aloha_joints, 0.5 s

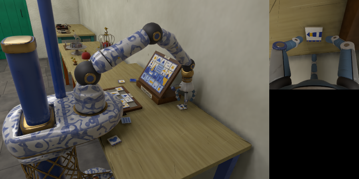R joints 2 56 4 75 -7 42 -47, 659 4 50, 13 -2 -99, 61 79 7, 72, tips 0 -44 147, 38 22 147, -37 22 146. Torso joints 584. Base. Camera -67 -715 626, 39 79 -47, 90 -43 4
[0.032, 0.974, 0.077, 1.314, -0.121, 0.729, -0.823, 0.50, 0.000, -0.044, 0.147, 0.038, 0.022, 0.147, -0.037, 0.022, 0.146, 0.584, 0.000, 0.000, 0.000]

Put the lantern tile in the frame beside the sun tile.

[0.035, 1.025, 0.077, 1.256, -0.122, 0.732, -0.828, 0.50, 0.000, -0.044, 0.147, 0.038, 0.022, 0.147, -0.038, 0.022, 0.146, 0.584, 0.000, 0.000, 0.000]
